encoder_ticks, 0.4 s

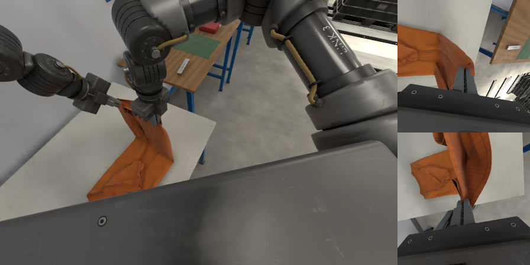R joints 106 -4 -98 104 -67 12 -26, 403 82 316, -3 17 -98, 74 -66 -14, 3. L joints 100 48 -96 123 -66 -7 33, 515 218 314, 31 -30 -90, 68 -60 43, 3. Torso joints 852. Base. Head -12 62. Camera 114 -14 729, 46 -10 -88, -21 -98 0
3257,1999,934,3234,1288,2183,1747,3,3181,2592,959,3444,1296,1970,2423,3,852,0,0,2048,1912,2753

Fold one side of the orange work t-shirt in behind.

3219,1975,960,3239,1317,2172,1787,0,3162,2695,966,3534,1317,1946,2396,3,852,0,0,2048,1912,2752
